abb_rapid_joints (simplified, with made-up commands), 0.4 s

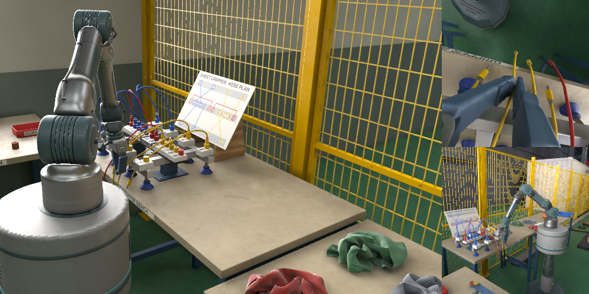R joints -65 48 106 -11 23 66, 281 491 898, 10 4 -99, -15 99 2, 3. Torso joints 293. Base. Camera -117 -1101 1599, 44 83 -34, 89 -45 4
MoveAbsJ [-65.0,47.6,105.7,-11.2,22.7,66.5], v10, fine, tool0;
g_MoveTo 3.2;
Set_torso [292.5];
Set_base [0.0,0.0,0.0];

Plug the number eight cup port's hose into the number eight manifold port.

MoveAbsJ [-65.1,48.2,105.7,-10.4,22.6,65.9], v20, fine, tool0;
g_MoveTo 24.3;
Set_base [0.1,0.0,0.0];
